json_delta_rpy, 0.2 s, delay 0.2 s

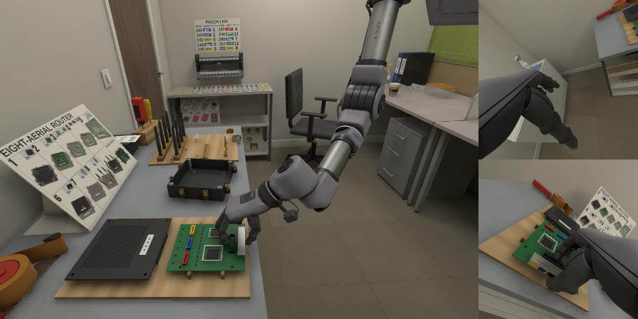R 542 -325 898, 11 -13 -99, 63 -75 17, 39, tips 15 17 124, 23 71 126, 5 71 125, -11 40 66, -27 38 60. L 470 280 1173, 0 0 -100, -97 26 0, 96, tips 15 12 123, 26 -106 124, 5 -106 125, -16 -106 122, -40 -102 103. Base. Camera 869 -5 1366, -65 -60 -47, -66 75 -3

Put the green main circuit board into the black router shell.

{"right": {"position": {"x": 0.4, "y": 0.0, "z": 4.4}, "grip": 0.21, "thumb": {"thumb_x": 1.7, "thumb_y": 10.2, "thumb_z": -4.2}, "index": {"index_x": -0.5, "index_y": -6.2, "index_z": -1.6}, "middle": {"middle_x": 0.0, "middle_y": -5.7, "middle_z": -2.1}, "ring": {"ring_x": 0.0, "ring_y": 0.0, "ring_z": -1.4}, "little": {"little_x": 0.0, "little_y": 0.0, "little_z": -1.4}}}
